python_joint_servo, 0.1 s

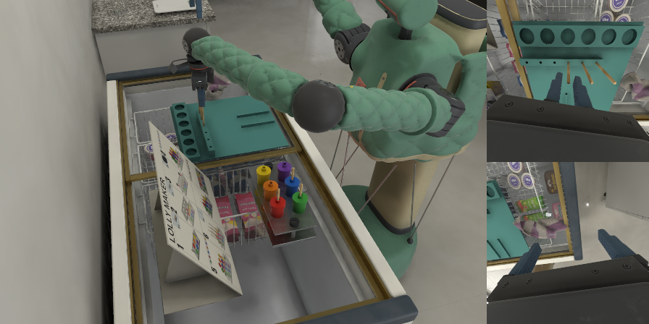R joints -11 117 24 104 119 -94 23, 632 -555 273, 0 0 -100, 0 -100 0, 110. L joints 114 17 -101 95 -68 84 -122, 729 -110 142, 0 0 -100, -29 -96 0, 22. Torso joints 474. Base. Camera 967 1026 906, -24 -70 -67, -95 32 0
right.servo_j([-0.185, 2.050, 0.416, 1.811, 2.073, -1.637, 0.403])
right.gripper.move(0.110)
left.servo_j([1.989, 0.297, -1.767, 1.661, -1.185, 1.472, -2.124])
left.gripper.move(0.022)
torso.move(0.474)
base.move(0.000, 0.000, 0.000)

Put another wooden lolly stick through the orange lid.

right.servo_j([-0.183, 2.049, 0.416, 1.811, 2.073, -1.638, 0.403])
left.servo_j([1.989, 0.295, -1.782, 1.668, -1.186, 1.454, -2.122])
